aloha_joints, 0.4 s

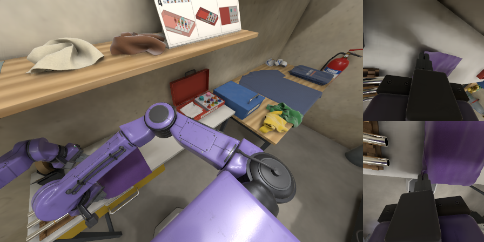R joints 96 -12 75 83 -63 -98 105, 397 144 46, 19 -11 -98, 33 -93 17, 2. L joints 99 37 64 80 98 64 -154, 603 154 45, 10 -33 -94, 17 -92 35, 2. Torso joints 730. Base. Head -38 48. Camera 112 -48 615, 53 -41 -74, -62 -79 0
[1.730, 0.652, 1.116, 1.392, 1.703, 1.124, -2.688, 0.02, 1.674, -0.209, 1.303, 1.451, -1.094, -1.707, 1.834, 0.03, 0.730, 0.000, 0.000, 0.000, -0.665, 0.838]

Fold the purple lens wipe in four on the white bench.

[1.830, 0.503, 1.044, 1.410, 1.574, 1.183, -2.531, 0.00, 1.701, -0.039, 1.337, 1.627, -1.107, -1.635, 1.999, 0.00, 0.731, 0.000, 0.000, 0.000, -0.665, 0.838]
